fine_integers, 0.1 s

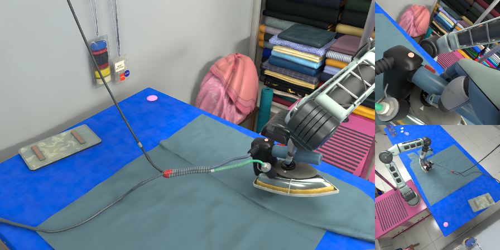R 613 101 142, 4 -15 -99, -97 -25 0, 11, tips 14 29 103, 16 56 105, 4 49 104, -10 47 101, -23 52 92. Camera 1341 361 742, -63 -53 -56, -64 77 0
61251,10100,14183,23965,-18649,1901,1107,1372,2882,10320,1579,5611,10534,376,4888,10447,-999,4667,10133,-2336,5185,9169

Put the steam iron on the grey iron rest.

61761,7658,15237,24709,-17823,2058,0,1745,6079,8515,1653,3577,9741,421,4026,10024,-970,4427,10039,-2275,5020,9136
